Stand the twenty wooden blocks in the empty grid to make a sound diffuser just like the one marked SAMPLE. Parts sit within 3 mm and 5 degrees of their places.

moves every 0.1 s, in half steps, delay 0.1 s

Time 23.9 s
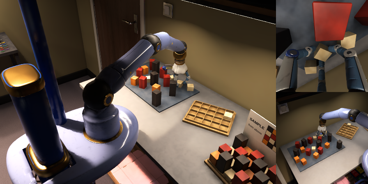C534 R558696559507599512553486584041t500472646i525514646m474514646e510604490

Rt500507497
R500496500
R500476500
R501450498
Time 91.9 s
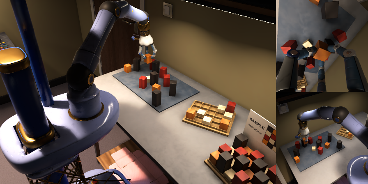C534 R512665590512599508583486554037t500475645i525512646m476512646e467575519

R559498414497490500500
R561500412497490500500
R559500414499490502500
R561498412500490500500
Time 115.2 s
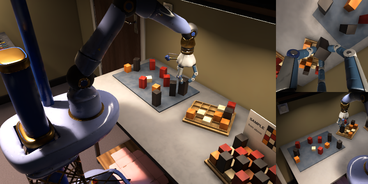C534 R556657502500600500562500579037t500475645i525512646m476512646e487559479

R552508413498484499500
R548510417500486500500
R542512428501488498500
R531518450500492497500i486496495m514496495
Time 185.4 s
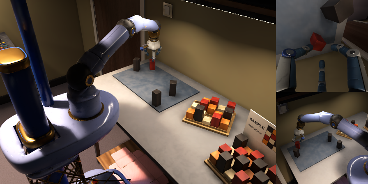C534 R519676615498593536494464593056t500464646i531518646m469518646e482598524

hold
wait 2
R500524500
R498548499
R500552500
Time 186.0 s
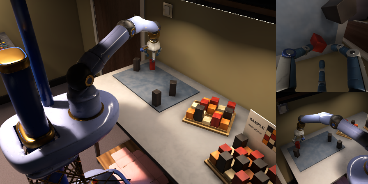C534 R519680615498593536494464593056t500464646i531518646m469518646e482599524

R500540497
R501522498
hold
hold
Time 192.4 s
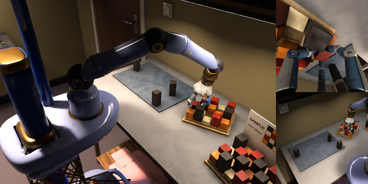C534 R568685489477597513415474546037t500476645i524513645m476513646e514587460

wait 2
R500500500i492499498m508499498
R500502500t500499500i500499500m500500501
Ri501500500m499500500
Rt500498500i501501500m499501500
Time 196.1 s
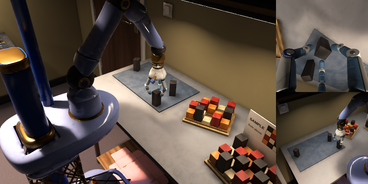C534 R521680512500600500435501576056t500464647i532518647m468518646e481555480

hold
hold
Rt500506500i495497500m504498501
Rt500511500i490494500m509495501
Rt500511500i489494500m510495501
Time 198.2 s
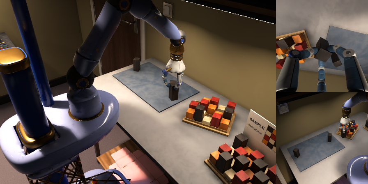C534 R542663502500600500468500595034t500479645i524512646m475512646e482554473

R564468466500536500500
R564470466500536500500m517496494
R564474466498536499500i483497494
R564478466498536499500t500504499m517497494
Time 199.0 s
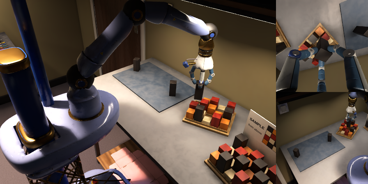C534 R572651486499600499527501596034t500479645i524512646m475512646e496565472

R552498471500530497500
R540510479498522499500
R525524487500510500500t500503499
R514524493m518497494
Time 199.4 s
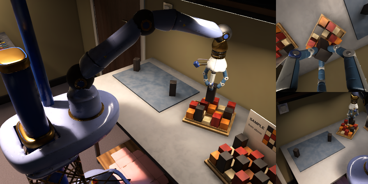C534 R584651480499600499548501588034t500479645i524512646m475512646e505574470

R504512498i482497493
R500502500500500497500
hold
hold
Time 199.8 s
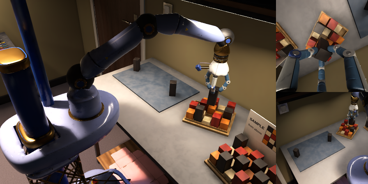C534 R585655479500600500548500587034t500479645i524512646m475513646e506577470

Rt500502499i482497493m518497493
hold
Rm518498493
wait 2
R496514499503500497500
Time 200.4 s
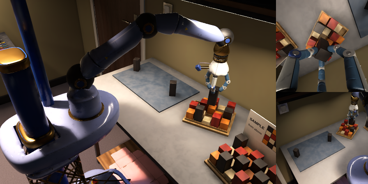C534 R585655479500600500548500587034t500479645i524512646m475513646e506576470

R494530498504500495500i482498493
R496548499504500495500
R498560499t500501500i481498493
R500562500
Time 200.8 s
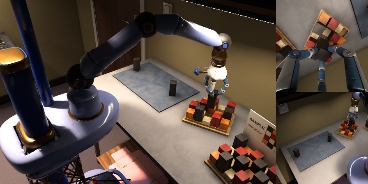C534 R585659479503600502548497587034t500479645i524513646m476513646e506576469

R500556500
R500542500
R498532499
R497520500
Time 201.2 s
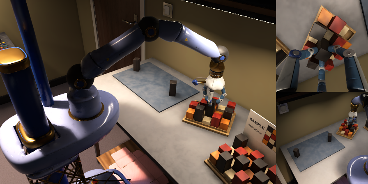C534 R585673479503600502548497587035t500479645i524513646m475513646e509580469

R499512502
R500508500
R500508500
R500512500
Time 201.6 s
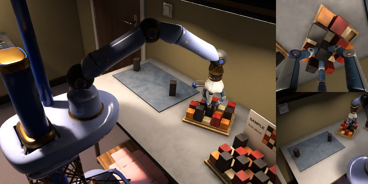C534 R585677479503600502548497587035t500479645i524513646m475513646e509581470

R500514500i482497493
hold
hold
hold
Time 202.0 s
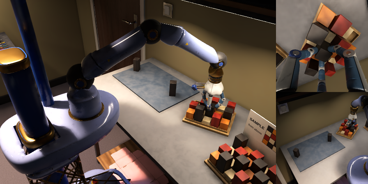C534 R585679479503600502548497587035t500479645i524513646m475513646e510582470

R500502500i491498497m509498497
Rt500501500i499500500m501500500
Rt500499500i501500500m499500500
Rt500498500i501501500m499501500
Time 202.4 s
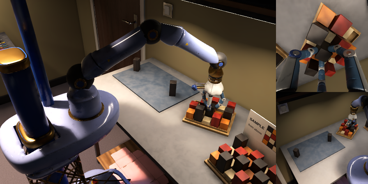C534 R585680479503600502548496587036t500479645i525514647m474514646e510582470

Rt500497500i501501500m499501500
Rt500496500i502502500m498502500
R500498500t500489501i507505500m493505500
R499492502t500489501i506504500
R499470502t500491501i504502500m496503500
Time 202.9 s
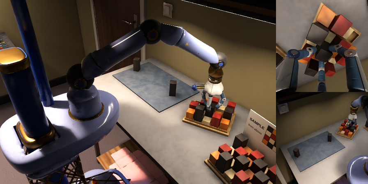C534 R585679479503600502548497587045t500473646i528516647m471516647e510582470

R495450509500498500500m500501500
R478446531499494502500m502500500
R461452559499492502500
R447472579499488502500
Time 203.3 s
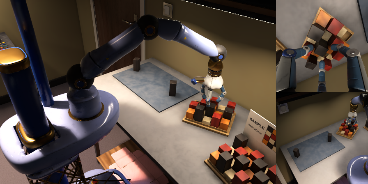C534 R583671482503600502546497588057t500465647i532518647m467519647e507577471

R441494586499484502500e466472545
R441504589499484502500
R440506593497484503500
R439506591497486503500
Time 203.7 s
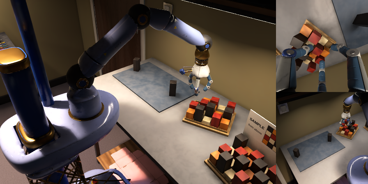C534 R570668501503600501537498593056t500464647i532518647m468518647e498570480

R439506591500486503500
R439504591500484503500
R442506588499484502500
R446508580499486502500
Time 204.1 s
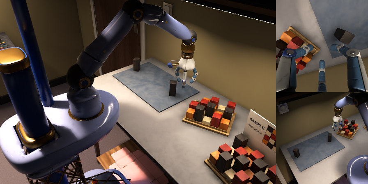C534 R557669520501600500526499597056t500464647i532518647m468518647e492568488

R454512568500488503500
R470520543
R484528521
R493520508500498500500
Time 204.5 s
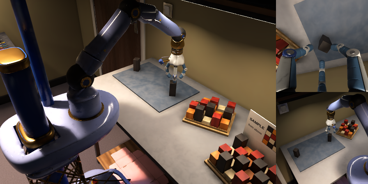C534 R547672535500600500518500598056t500464647i532518647m469518647e489569495

hold
hold
hold
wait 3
R500512500501498498500
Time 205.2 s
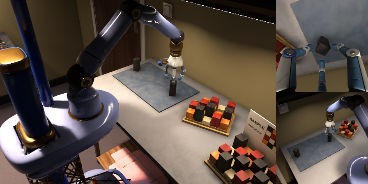C534 R546675536500600500517500599056t500464647i532518647m469518647e490570496

R500526500501494498500
R500528500
R500522500
R500512500
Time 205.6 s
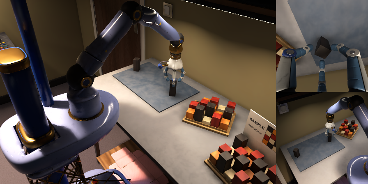C534 R546679536500600500514500599056t500464647i532518647m469518647e491572496

R500504500
hold
hold
Rt500505500i495497500m505497500
Rt500511500i490495500m510494500
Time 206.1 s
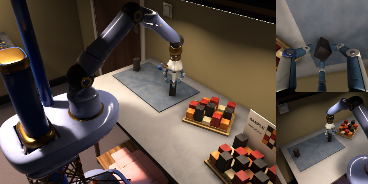C534 R546681536500600500514500599056t500464647i532518647m469518647e491573497

Rt500511500i490494500m510494500
Rt500503499i495498499m504497499
Rt500504497i491496496m508496496
Rt500508496i486493493m513493494
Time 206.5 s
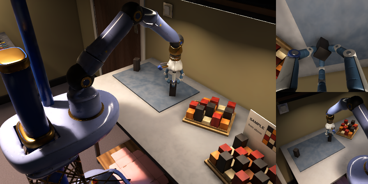C534 R546681536501600500514500599040t500474647i526514647m475514647e491572497

R503486497i486493494m514493494
R505462497
R520446483500506500500
R543442460500514500500m514495495
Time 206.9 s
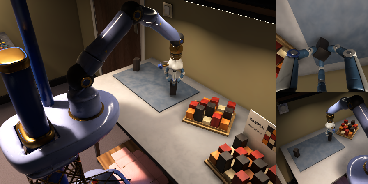C534 R547677536501600500514500599037t500475645i524512646m475512646e490571496

R562444445502520501500
R570448439502524501500
R574450437500526500500
R574450434497526500500
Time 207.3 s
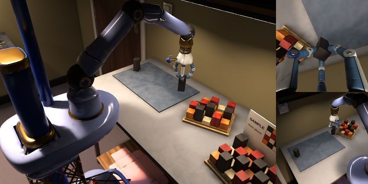C534 R558665525500600501528499596037t500476645i524512646m476512646e493569489

R570458439499524502500
R562472445500520500500
R547496459500516497500i486495495
R527518476
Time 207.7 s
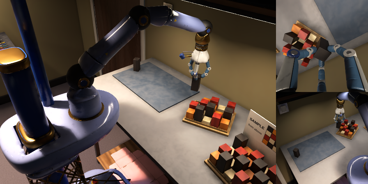C534 R574656512499600500545500589037t500476645i524512646m476512646e500574484

R512524489500502500500
hold
hold
hold
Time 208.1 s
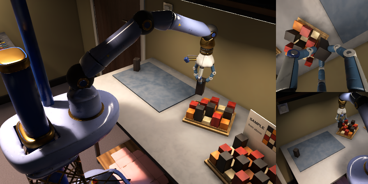C534 R578659508500600500548500588037t500476645i524512646m476512646e503577483

hold
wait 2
Ri485496495
hold
hold
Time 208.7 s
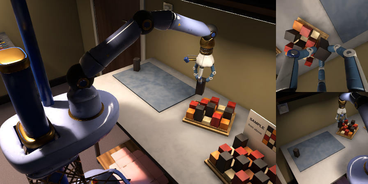C534 R577659508500600500548500588037t500476645i524513646m475512646e503577483

R500520500498500499500
R500544500496498499500
R499558502496498499500m515496494
R499560502
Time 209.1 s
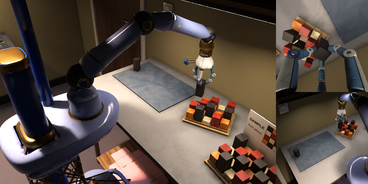C534 R578664508500600499548501588037t500476645i524513646m475513646e504579484

R500548500
R498536499i485495494
R498522499
R500512500
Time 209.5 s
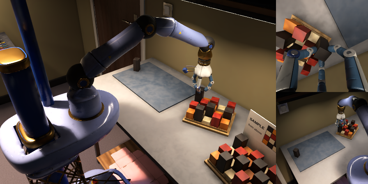C534 R578675508501600498547501588037t500476645i524513646m476513646e506583485

R500508500
R500508500
R500510500
R500512500
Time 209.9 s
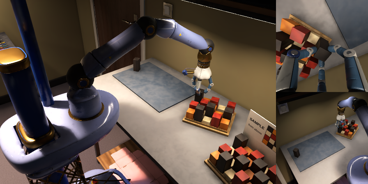C534 R578678508501600498547501588036t500476645i524513646m476513646e506584485

R500508500
hold
Rt500505498
hold
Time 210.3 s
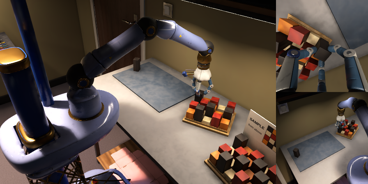C534 R578679508501600498547501588037t500476645i524513646m476513646e507585486

Rt500504499i488497496m511497496
R500500500t500501500i496499499m504499499
R500502500t500499500i501500500m499500500
Rt500499500i501501500m499501500
Rt500498500i501501500m499501500
Rt500498500i502502500m499501500
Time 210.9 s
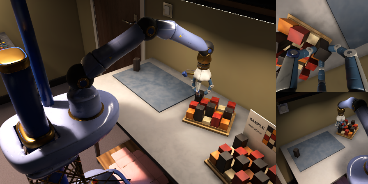C534 R578680508501600498547501588040t500475645i526513646m474514646e507585486

Rt500493500i505503500m496503500
R500496500t500492501i505503500m495504500
R500490500t500493501m496503500
R499472502t500496501i502502500
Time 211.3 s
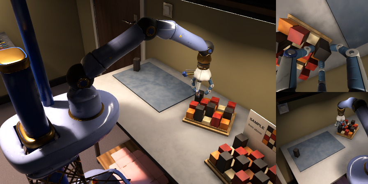C534 R578679508501600498547501588052t500467646i530517646m470517646e507585486

R495454506
R478446526t500498500e473468513
R459450549503498500500e463460521
R444470568504498498500t500499500
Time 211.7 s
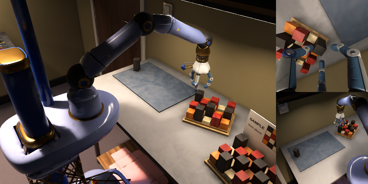C534 R574670512501600499547501588056t500464646i531518646m468517646e503580487

R437488575507498498500
R436498579506498500500
R433500582506496500500
R433500580507496498500
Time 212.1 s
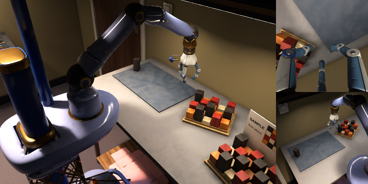C534 R560667529503600503546496589056t500464646i531518646m468517646e494572492

R433500580507498498500
R435500581507498498500
R435500581507498498500
R434498578507498498500
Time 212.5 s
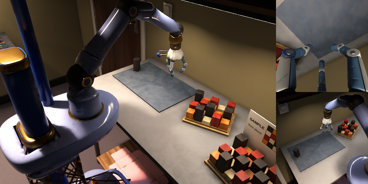C534 R546667547505600508544491589056t500464646i531518646m468518646e486568498

R434500578504496498500
R435500581504496498500
R435500581507498498500
R433500580508498497500
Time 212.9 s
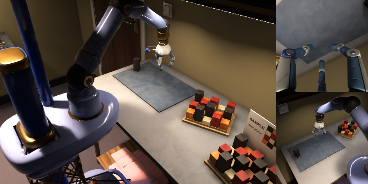C534 R531667565506599512542487590056t500464646i531518646m468518646e479568504

R433500580507498498500
R433500582507496498500
R436500579507496498500
R436498579507498498500
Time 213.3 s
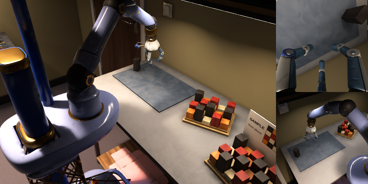C534 R516667583507598517539482590056t500464646i531518646m468518646e472569511

R435500581505498497500
R433500580507498495500
R436500577508498497500
R442504569507496498500
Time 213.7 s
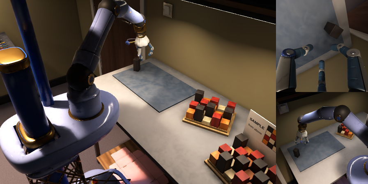C534 R502667600510597521538477590056t500464646i531518646m468518646e465574519

R453510560
R470520537504500498500
R484526518503500500500
R495518506
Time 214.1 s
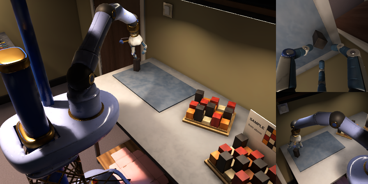C534 R493670611510597523537474589056t500464646i531518646m468518646e460580525

hold
hold
hold
hold
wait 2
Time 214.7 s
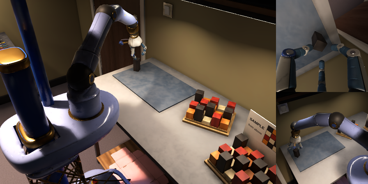C534 R492672612510597524536474589056t500464646i531518646m468518646e460582526

R497522497500498500500
R495544496500494500500
R497548497e496518510
R498538499
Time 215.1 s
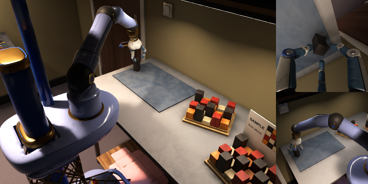C534 R492678611509597524534474590056t500464646i531518646m468518646e460583527

R500520500
hold
hold
hold
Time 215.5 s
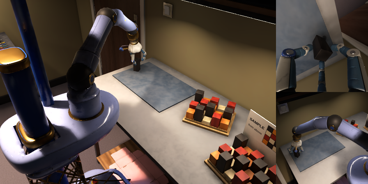C534 R492682611509597524534474590056t500464646i531518646m468518646e460586528

Rt500502500i498499500m502500500
Rt500508500i493496500m507497500
Rt500511500i490494500m510495500
Rt500510500i491495500m509495500
Rt500502499i496498499m503498499
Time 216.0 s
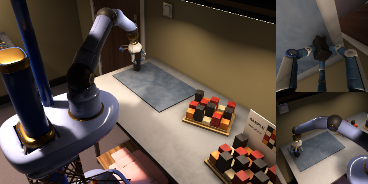C534 R492682611509597524534474590042t500472646i526514647m474515646e460586528

Rt500503498i492496496m507496497
Rt500508496i486493493m513493494
hold
R500496500i488494495m513495495
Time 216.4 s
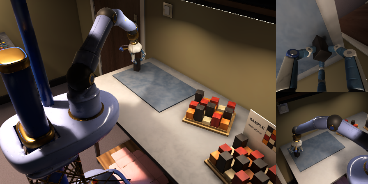C534 R492682611509597524534474590039t500474645i524513646m475513646e460586528

R503474497
R509452489
R529448464
R548454439500502500500
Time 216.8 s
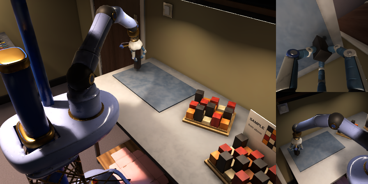C534 R493677610509596525534474590038t500474645i524513646m475513646e460583526

R561466424
R567476418497502500500
R568482416497504500500
R571484416
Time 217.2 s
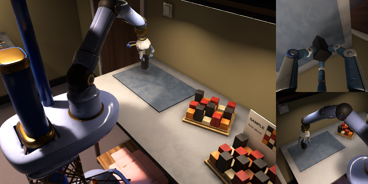C534 R507669593510597524536474590038t500474645i524513646m475513645e466571516

R569484415499504502500
R571482413
R571482416499502502500i487495495m513496495
R568482419497504500500
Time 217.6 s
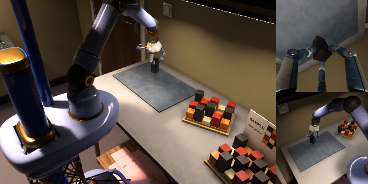C534 R523665574510597524538474589038t500474645i524513646m475513645e473565505

R569484415
R569482415500502500500
R568484416500504500500
R571482416
